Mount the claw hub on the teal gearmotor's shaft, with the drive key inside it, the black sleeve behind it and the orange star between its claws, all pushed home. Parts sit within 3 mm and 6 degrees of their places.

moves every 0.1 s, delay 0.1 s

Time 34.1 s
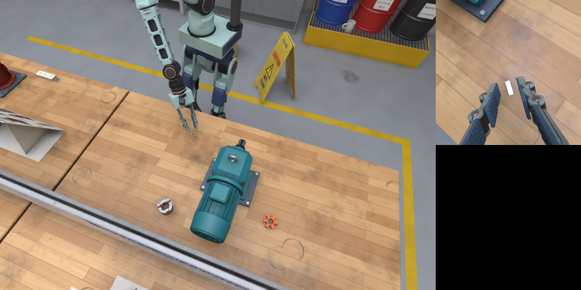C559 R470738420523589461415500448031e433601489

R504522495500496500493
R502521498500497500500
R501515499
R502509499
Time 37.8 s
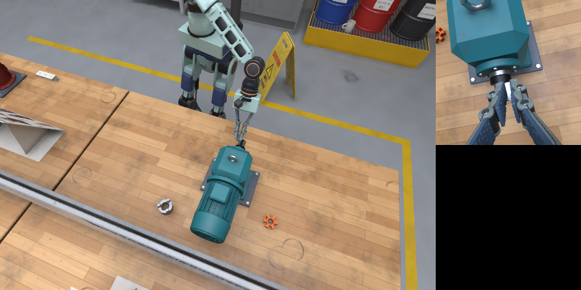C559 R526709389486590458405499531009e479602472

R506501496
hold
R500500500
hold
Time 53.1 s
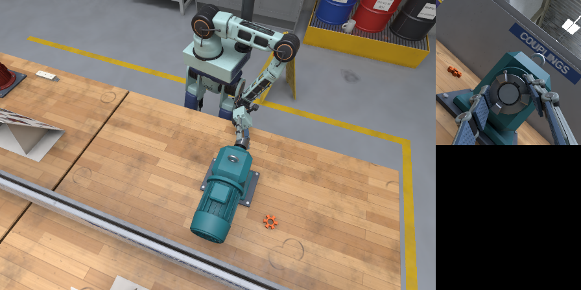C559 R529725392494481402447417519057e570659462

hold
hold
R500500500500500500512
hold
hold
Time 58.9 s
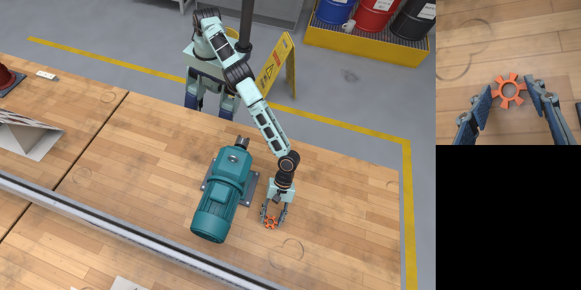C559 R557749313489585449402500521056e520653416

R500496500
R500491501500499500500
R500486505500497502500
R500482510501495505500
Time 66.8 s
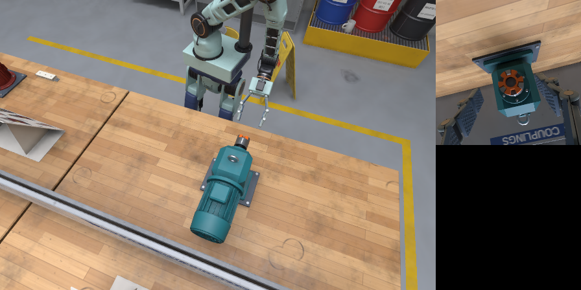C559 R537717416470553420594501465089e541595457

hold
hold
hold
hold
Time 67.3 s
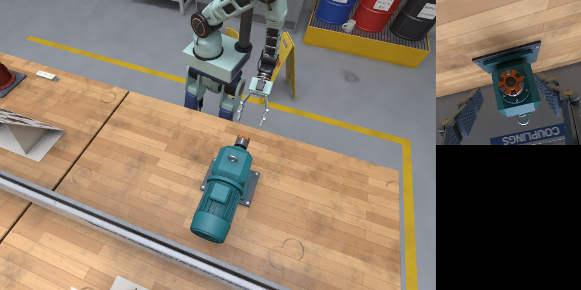C559 R537717416470553420594501465089e541595457

done
